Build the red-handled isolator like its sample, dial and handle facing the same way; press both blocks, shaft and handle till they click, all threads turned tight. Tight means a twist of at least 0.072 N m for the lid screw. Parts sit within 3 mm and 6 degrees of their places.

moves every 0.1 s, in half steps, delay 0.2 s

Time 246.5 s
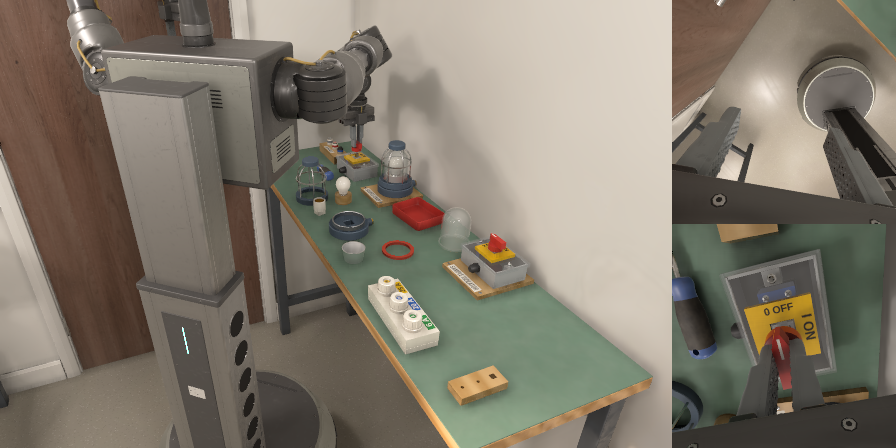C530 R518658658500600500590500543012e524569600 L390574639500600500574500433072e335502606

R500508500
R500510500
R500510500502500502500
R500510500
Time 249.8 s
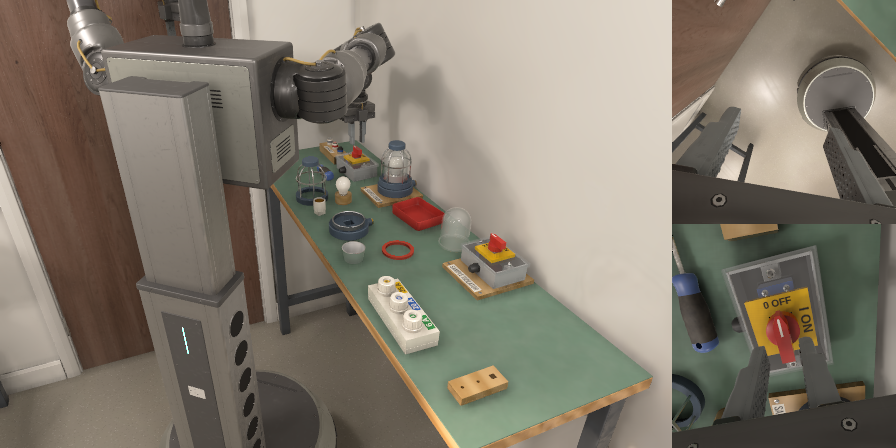C530 R519654657500600500590500544027e526567599 L389574639501600500574500433072e335502606

R522434458e552430463
R518448464
R513460471
R508472481500500500500
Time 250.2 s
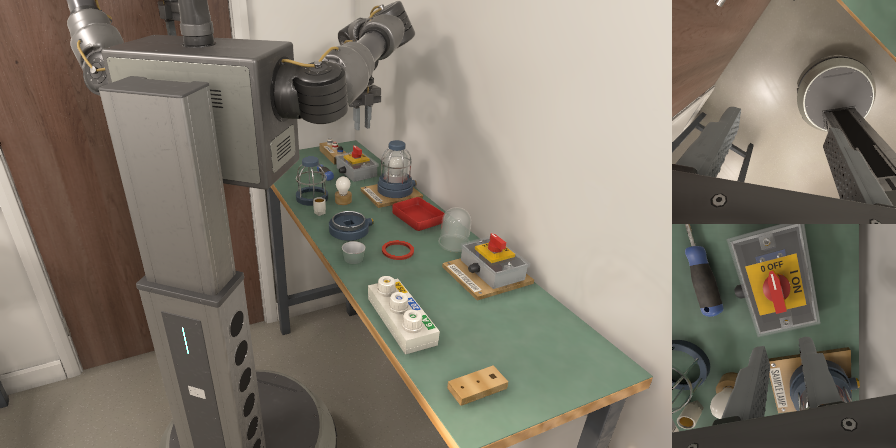C530 R523639649499600501590500544027e537554592 L390574639500600500574500433072e335502606

hold
hold
hold
R500500498
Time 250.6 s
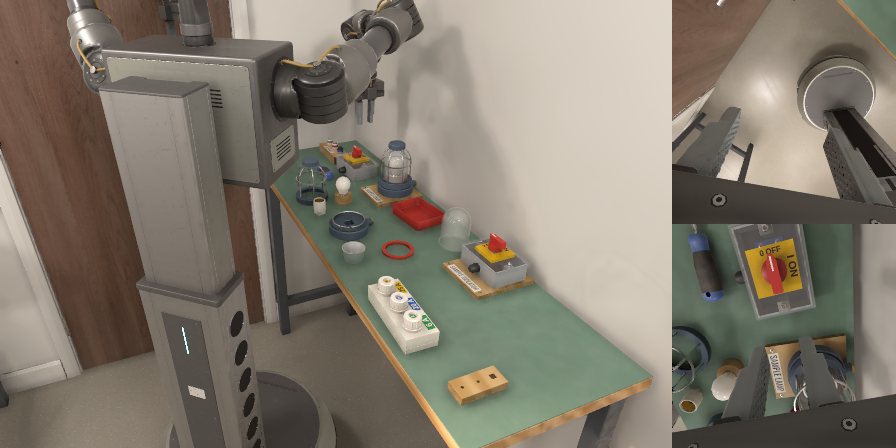C530 R524634646499600501590500544027e542549589 L390574639500600500574500433072e335502606

hold
hold
hold
hold
hold
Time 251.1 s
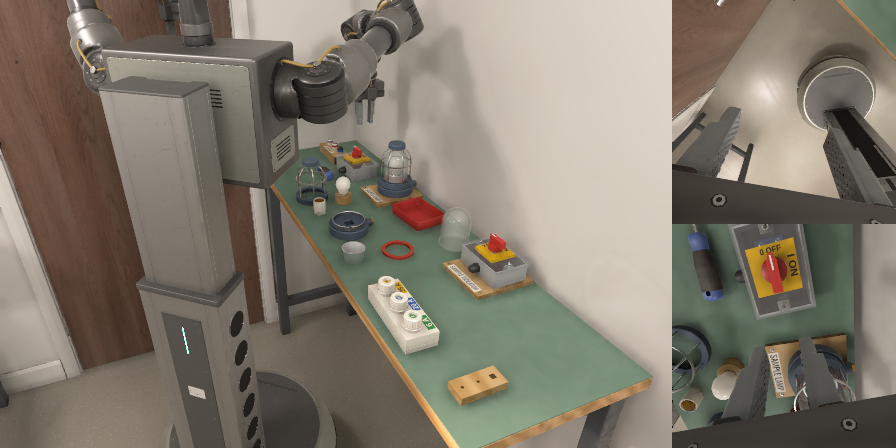C530 R524634646499600500590500544027e542549589 L390574639500600500574500433072e335502606

hold
hold
hold
R500500500
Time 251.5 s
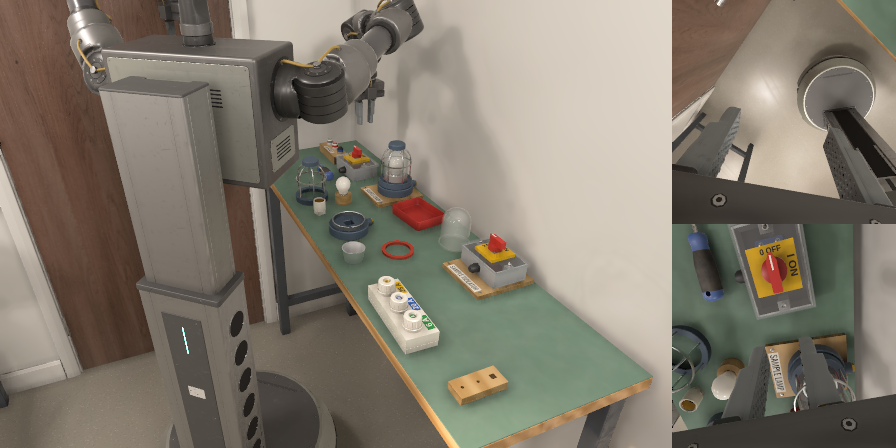C530 R524634646499600500590500544027e542549589 L390574639500600500574500433072e335502606

hold
hold
hold
hold
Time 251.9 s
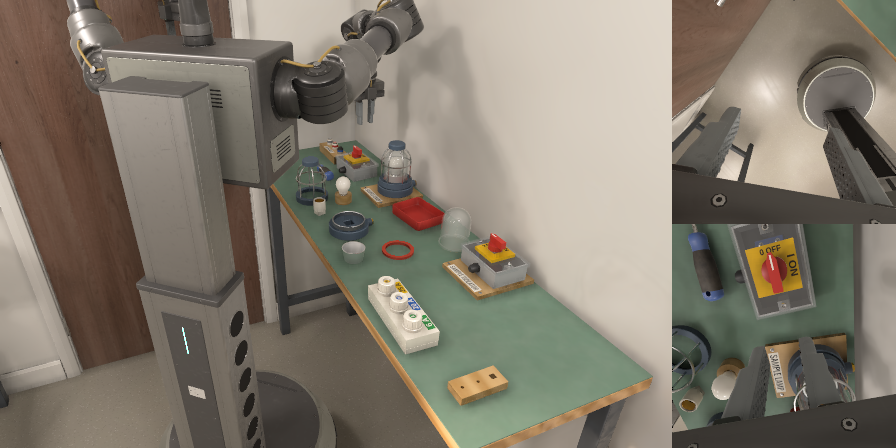C530 R524634646499600500590500544027e542549589 L390574639500600500574500433072e335502606

done
